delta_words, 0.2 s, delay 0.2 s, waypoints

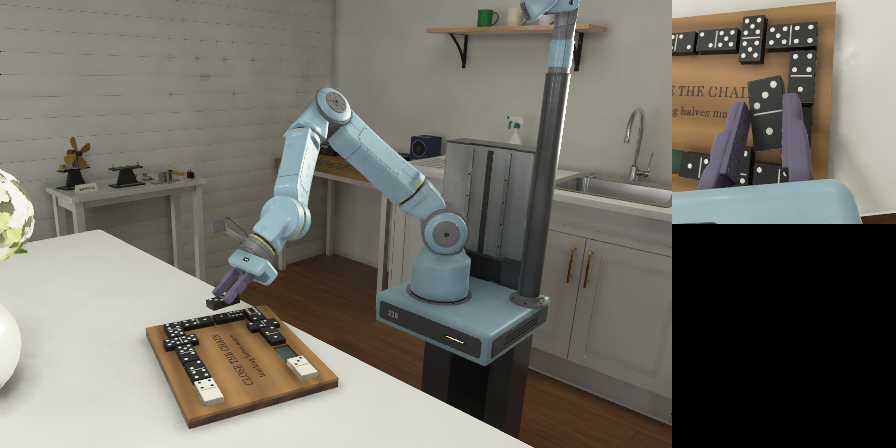R -204 410 954, -58 60 -55, -66 5 75, 27. Base. Camera 488, 1 27 96, 100 -3 0

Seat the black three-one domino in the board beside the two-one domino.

R right 43 near 46 ccw 29 tipright 1 close 2 B500500500
